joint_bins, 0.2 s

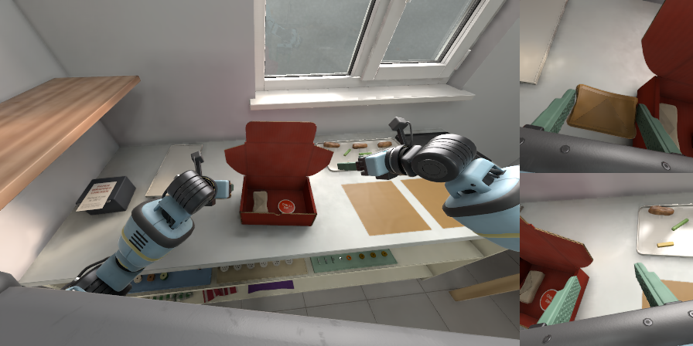R joints 69 54 -43 113 58 -62 20, 578 -241 193, 65 36 -67, 48 -88 -1, 75. L joints 46 23 -34 124 6 -99 43, 514 177 108, 67 5 -74, 7 -100 0, 82. Torso joints 454. Base. Head 5 46. Camera 165 7 550, 69 6 -72, 9 -100 0

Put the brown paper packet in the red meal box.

128 128 128 128 128 128 128 174 142 112 120 124 122 112 130 189 128 128 128 128 128 128
